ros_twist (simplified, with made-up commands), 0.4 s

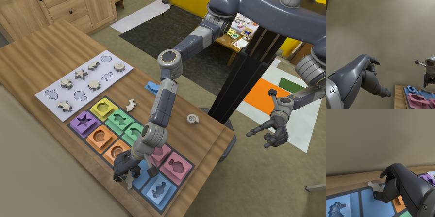R 771 -112 71, 15 20 -97, 80 -60 0, 30, tips 15 16 124, 15 78 126, 6 43 75, -10 40 66, -21 39 60. L 382 187 199, 86 -37 -34, -50 -50 -71, 60, tips 15 4 124, 15 -98 125, 7 -43 74, -10 -40 66, -22 -39 59. Base. Camera 819 42 783, -45 -30 -84, -63 78 6

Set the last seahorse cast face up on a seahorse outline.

right_twist: {linear: {x: 0.001, y: 0.001, z: -0.032}, angular: {x: 0.00, y: 0.00, z: 0.06}}
right_gripper: {position: 0.030}
right_thumb: {thumb_x: 0.000, thumb_y: 0.000, thumb_z: 0.000}
right_index: {index_x: 0.000, index_y: 0.000, index_z: 0.000}
right_middle: {middle_x: 0.000, middle_y: 0.000, middle_z: 0.000}
right_ring: {ring_x: 0.000, ring_y: 0.000, ring_z: 0.000}
right_little: {little_x: 0.000, little_y: 0.000, little_z: 0.000}
left_twist: {linear: {x: 0.000, y: 0.000, z: 0.000}, angular: {x: 0.00, y: 0.00, z: 0.00}}
left_gripper: {position: 0.060}
left_thumb: {thumb_x: 0.000, thumb_y: 0.000, thumb_z: 0.000}
left_index: {index_x: 0.000, index_y: 0.000, index_z: 0.000}
left_middle: {middle_x: 0.000, middle_y: 0.000, middle_z: 0.000}
left_ring: {ring_x: 0.000, ring_y: 0.000, ring_z: 0.000}
left_little: {little_x: 0.000, little_y: 0.000, little_z: 0.000}
cmd_vel: {linear: {x: 0.000, y: 0.000}, angular: {z: 0.000}}
